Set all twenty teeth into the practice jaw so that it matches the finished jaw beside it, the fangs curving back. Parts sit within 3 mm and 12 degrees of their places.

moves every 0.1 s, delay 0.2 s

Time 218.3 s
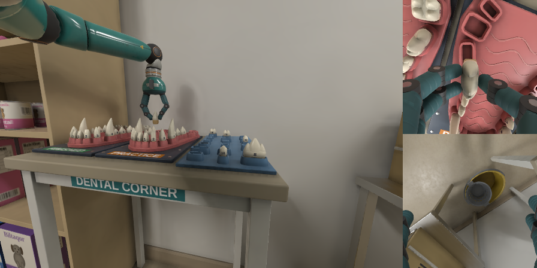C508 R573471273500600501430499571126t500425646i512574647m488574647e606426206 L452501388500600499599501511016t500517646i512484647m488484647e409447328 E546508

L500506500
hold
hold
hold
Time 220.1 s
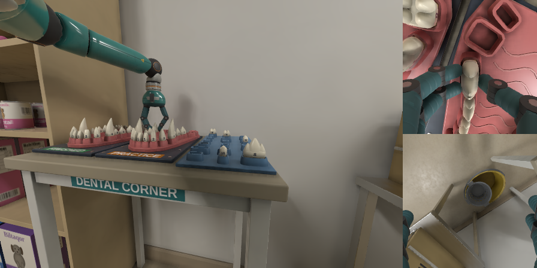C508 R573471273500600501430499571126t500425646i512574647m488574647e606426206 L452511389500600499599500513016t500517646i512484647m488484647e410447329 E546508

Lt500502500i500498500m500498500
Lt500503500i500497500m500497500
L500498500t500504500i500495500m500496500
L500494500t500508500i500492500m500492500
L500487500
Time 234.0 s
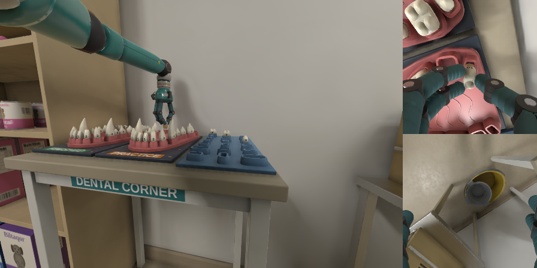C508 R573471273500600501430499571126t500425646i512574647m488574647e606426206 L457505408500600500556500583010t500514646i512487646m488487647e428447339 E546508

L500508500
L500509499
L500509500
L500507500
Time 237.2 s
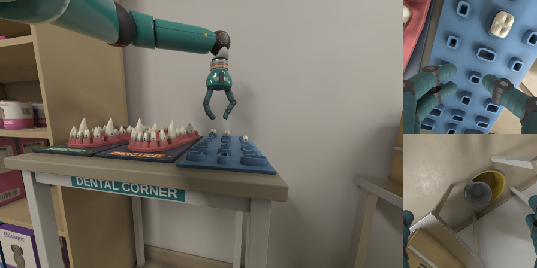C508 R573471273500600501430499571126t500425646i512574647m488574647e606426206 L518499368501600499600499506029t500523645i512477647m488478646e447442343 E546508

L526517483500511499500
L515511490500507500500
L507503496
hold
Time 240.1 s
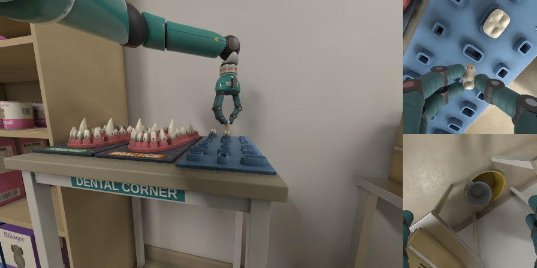C508 R573471273500600501430499571126t500425646i512574647m488574647e606426206 L523502369500600500594500534010t500513645i512486647m488486647e453442344 E546508

L460500539500451501500
L461501539501452500500
L463503536501454500500
L466504533500458501500
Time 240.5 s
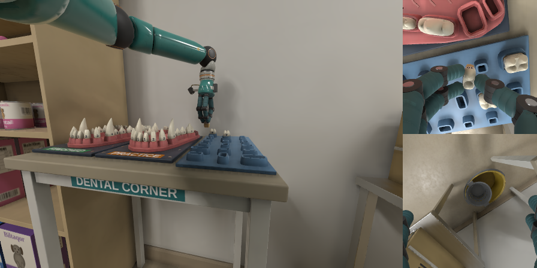C508 R573471273500600501430499571126t500425646i512574647m488574647e606426206 L503502388500600499539501592010t500513645i512486647m488486647e445443343 E546508

L476506524500470501500
L486508514500482500500
L494505506501492500500
L498502502
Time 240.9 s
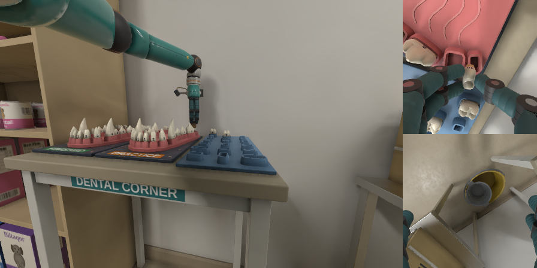C508 R573471273500600501430499571126t500425646i512574647m488574647e606426206 L491504400500600499486501599010t500513645i512486647m488486647e443445343 E546508

L500500500
L500500500500500500500
hold
L501501500499501498500
L501503500498502496500
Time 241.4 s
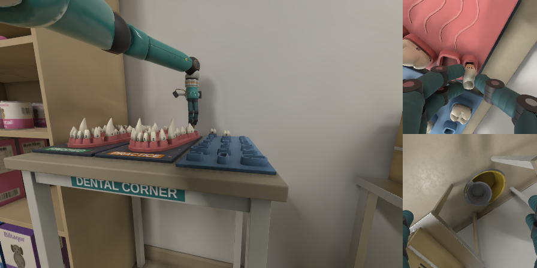C508 R573471273500600501430499571126t500425646i512574647m488574647e606426206 L489505401500600500482500598010t500513645i512486647m488486647e442446343 E546508

L500505501
L499507500
L500509500500500499500
L500509500i500504499m500503499
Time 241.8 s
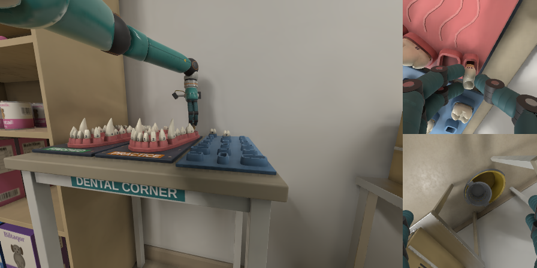C508 R573471273500600501430499571126t500425646i512574647m488574647e606426206 L490506401503600498483502599010t500513645i512486647m488486647e442447344 E546508

L500507500
L500506500e502497500
Le502497500
hold
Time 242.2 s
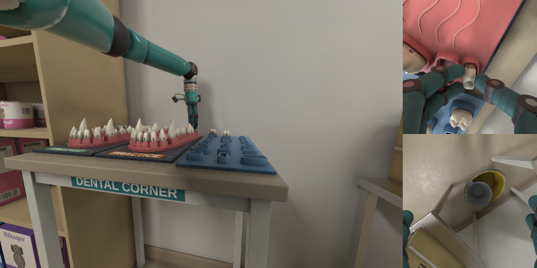C508 R573471273500600501430499571126t500425646i512574647m488574647e606426206 L490509401504600498483503599010t500513645i512486647m488486647e441448344 E546508

hold
hold
L500501500t500498499i500502499m500502499
Lt500501500i500501500m500501500
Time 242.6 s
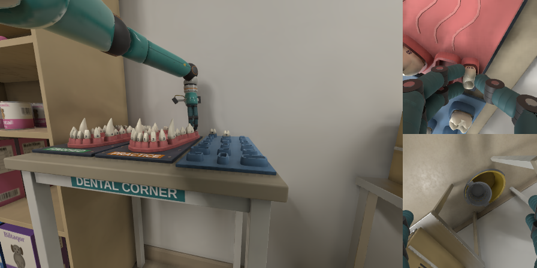C508 R573471273500600501430499571126t500425646i512574647m488574647e606426206 L490510401504600498483503599010t500513645i512486647m488486647e442447344 E546508

L499501500t500502500i500498500m500498500
Lt500503500i500497500m500497500
L500498500t500504500i500495500m500495500
L501494500t500508500i500492500m500492500
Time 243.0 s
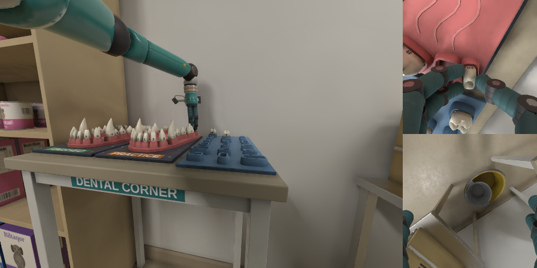C508 R573471273500600501430499571126t500425646i512574647m488574647e606426206 L490511401504600498483503599012t500515645i512486647m488486647e442447344 E546508

L502490500500501500500t500515500i500485500m500485500
L506489500500503500500t500515500i500486500m500486500
L518492501501508501500
L531497502501514502500
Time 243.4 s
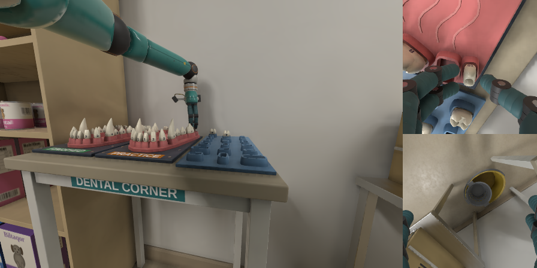C508 R573471273500600501430499571126t500425646i512574647m488574647e606426206 L490508401504600498484503599028t500523646i512478647m488478647e442446343 E546508

L542502502501519502500
L545505503501520502500
L534507502501516502500
L522508501501511501500
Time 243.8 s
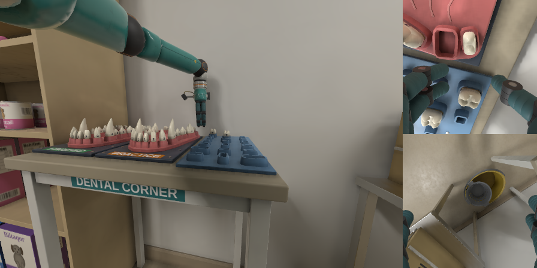C508 R573471273500600501430499571126t500425646i512574647m488574647e606426206 L502507402502600498503502600048t500533646i512468647m488468647e454447345 E546508

L510505501
L503502501501501500500
hold
hold
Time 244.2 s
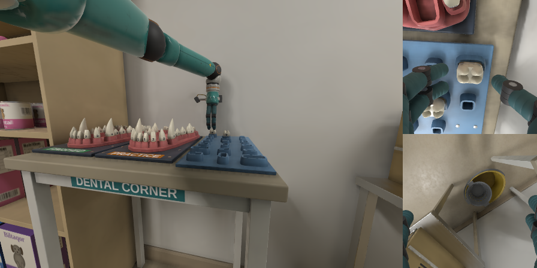C508 R573471273500600501430499571126t500425646i512574647m488574647e606426206 L513509402500600499520501598049t500534646i512468647m488468647e465450346 E546508

L500504499t500496500i500505500m500504500
L500509499t500495500m500505500
L500511500t500495500i500506500m500505500
L500510501t500495500i500506500m500505500
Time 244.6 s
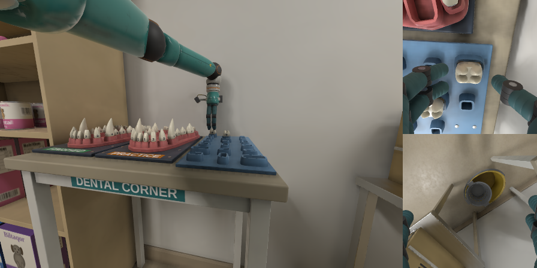C508 R573471273500600501430499571126t500425646i512574647m488574647e606426206 L513510403500600500520500598048t500533646i512468647m488468647e465450346 E546508

L500507500t500495500i500506500m500505500
Lt500495500i500506500m500505500
L500501500t500495500i500506500m500505500
Lt500499500i500501500m500505500
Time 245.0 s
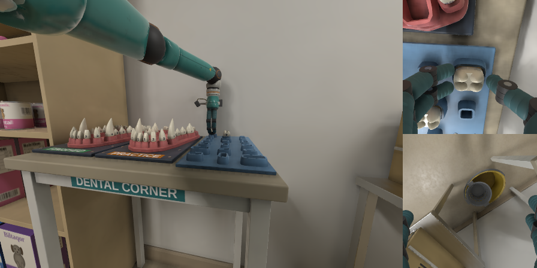C508 R573471273500600501430499571126t500425646i512574647m488574647e606426206 L513514403500600500520500598035t500527646i512476647m488475647e464452346 E546508

Lt500497499i500502499m500502499
L500500500t500496499i500503499m500502499
L500497500
L500492500t500496499
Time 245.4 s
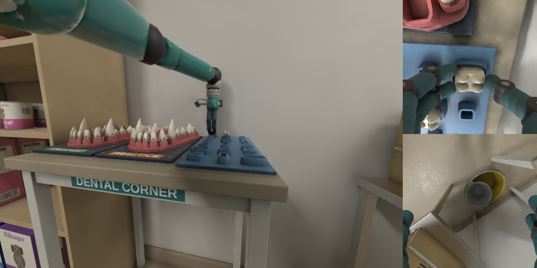C508 R573471273500600501430499571126t500425646i512574647m488574647e606426206 L513514403500600500520500598031t500525646i512478647m488477647e464452346 E546508

L499483500
L497476500500498500500
L489471500500492500500
L478472499500485500500
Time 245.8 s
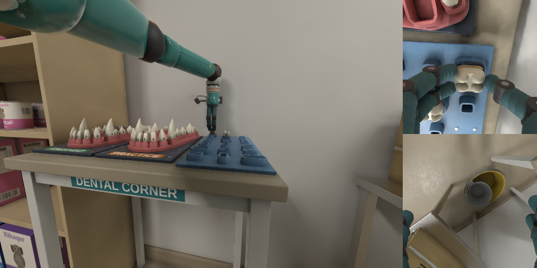C508 R573471273500600501430499571126t500425646i512574647m488574647e606426206 L512509403500600500520500598030t500525646i512478647m488477647e464450346 E546508

L464478499500477500500
L453486499499469500500
L446493499499464500500
L444497499500462500500e455494491
